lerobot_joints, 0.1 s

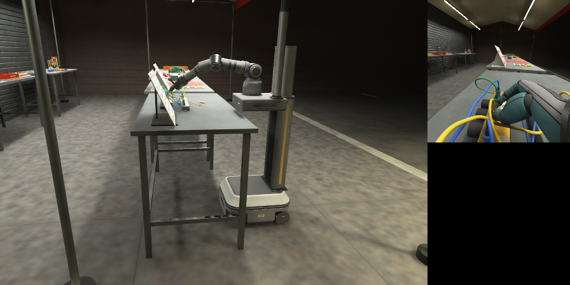R joints -7 74 -50 70 -35 14 152, 633 -342 908, 66 -28 -70, -23 -96 16, 0, tips 16 33 104, 14 48 106, 6 38 53. Torso joints 575. Base. Camera 627 1857 1203, -16 -94 -31, -99 16 2
{"j1.pos": -6.7, "j2.pos": 74.2, "j3.pos": -50.1, "j4.pos": 69.7, "j5.pos": -35.4, "j6.pos": 13.8, "j7.pos": 152.1, "grip.pos": 0, "thumb_x.pos": 15.6, "thumb_y.pos": 33.1, "thumb_z.pos": 103.7, "index_x.pos": 14.2, "index_y.pos": 47.7, "index_z.pos": 105.6, "middle_x.pos": 5.5, "middle_y.pos": 37.6, "middle_z.pos": 53.1, "t1.pos": 575.5, "forward.pos": 0.0, "left.pos": 0.0, "turn_left.pos": 0.0}

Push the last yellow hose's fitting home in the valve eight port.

{"j1.pos": -6.8, "j2.pos": 73.8, "j3.pos": -50.0, "j4.pos": 69.9, "j5.pos": -35.4, "j6.pos": 13.9, "j7.pos": 151.9, "grip.pos": 2, "thumb_x.pos": 12.6, "thumb_y.pos": 25.5, "thumb_z.pos": 104.2, "index_x.pos": 12.7, "index_y.pos": 52.7, "index_z.pos": 105.0, "middle_x.pos": 5.5, "middle_y.pos": 35.6, "middle_z.pos": 57.8, "t1.pos": 575.3, "forward.pos": 0.1, "left.pos": 0.2, "turn_left.pos": 0.0}
